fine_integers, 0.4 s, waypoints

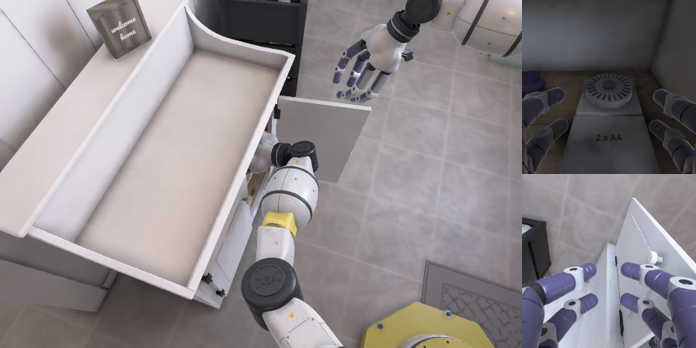R 996 -94 563, 14 38 -91, -94 33 0, 39, tips 29 -32 234, 29 32 234, -29 32 234, -29 -33 234. L 1059 365 394, 68 61 -39, 67 -74 1, 147, tips 29 87 234, 29 -86 234, -29 -86 235, -29 86 235. Camera 418 487 1432, 41 -18 -89, -42 -91 -1
99620,-9358,56343,-16038,22691,3395,3928,2947,-3245,23442,2948,3243,23447,-2948,3245,23447,-2948,-3286,23441,105872,36530,39382,-21828,-8447,-14429,14740,2948,8658,23441,2948,-8642,23448,-2948,-8617,23455,-2948,8646,23475

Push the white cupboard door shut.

99623,-9340,56331,-16048,22698,3392,3990,2947,-3264,23445,2948,3285,23459,-2948,3286,23460,-2948,-3238,23468,94441,25935,39631,-21718,-8491,-14377,14787,2948,8677,23438,2948,-8658,23435,-2948,-8655,23452,-2948,8606,23447
